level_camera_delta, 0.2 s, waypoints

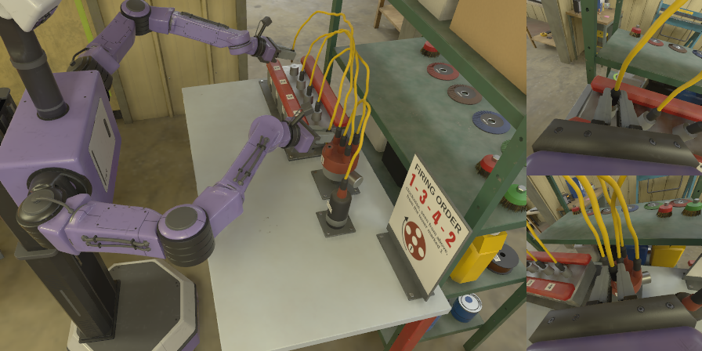R 172 721 825, 78 41 47, 51 0 -86, 15. L 101 764 1308, 85 40 35, 38 0 -92, 15. Base. Camera 935, 0 73 68, 100 -1 0

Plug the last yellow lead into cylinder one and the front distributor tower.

R511509506501500499485 L511509504500499499485 B500500500
